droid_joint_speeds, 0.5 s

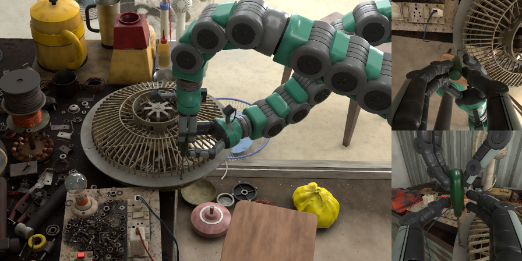R joints -27 19 8 24 141 23 -84, 787 242 182, 64 76 3, 76 -64 3, 31, tips 0 -24 145, 12 24 147, -12 24 147. L joints -9 20 6 4 -9 34 111, 791 245 225, 3 4 -100, 42 -91 -2, 12, tips 0 15 144, 12 -15 147, -12 -13 146. Camera 435 1195 1163, 24 -70 -67, -94 -35 3

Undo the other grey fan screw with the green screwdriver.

[0.00, 0.00, 0.00, 0.00, 0.00, 0.00, 0.00, 0.75, 0.000, 0.000, 0.000, 0.000, 0.000, 0.000, 0.000, 0.000, 0.000, -0.17, 0.06, 0.11, -0.10, -0.03, 0.09, 1.54, 1.00, 0.000, 0.000, 0.000, 0.000, 0.000, 0.000, 0.000, 0.000, 0.000]
